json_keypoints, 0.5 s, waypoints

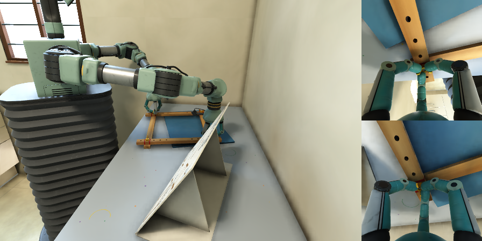R 613 -315 38, 0 -1 -100, 95 31 0, 8, tips 0 -17 132, 11 1 131, 2 7 129. L 460 111 29, -1 2 -100, -11 -99 -2, 10, tips 0 15 131, 8 -5 130, -12 -7 132. Base. Camera 131 -1026 500, 38 83 -41, 91 -40 1
{"right": {"points": [613.2, -314.1, 158.3, 599.8, -319.3, 38.4, 626.0, -310.7, 38.2], "thumb": [0.0, -17.0, 132.0], "index": [11.0, 0.8, 131.4], "middle": [1.7, 7.1, 128.7]}, "left": {"points": [461.1, 108.4, 148.9, 457.9, 95.8, 28.7, 461.3, 125.4, 29.2], "thumb": [0.0, 15.2, 131.0], "index": [7.7, -4.9, 130.5], "middle": [-12.3, -7.4, 132.0]}, "base": [0.0, 0.0, 0.000]}

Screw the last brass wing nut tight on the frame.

{"right": {"points": [612.3, -315.5, 158.6, 599.3, -321.7, 38.6, 625.9, -307.6, 38.7], "thumb": [0.0, -19.5, 132.0], "index": [13.0, 2.3, 131.5], "middle": [-0.4, 8.4, 128.9]}, "left": {"points": [461.2, 108.6, 148.7, 458.6, 100.7, 28.6, 460.9, 120.7, 28.9], "thumb": [0.0, 9.2, 127.1], "index": [1.7, -8.8, 128.5], "middle": [-0.3, 5.6, 120.0]}}
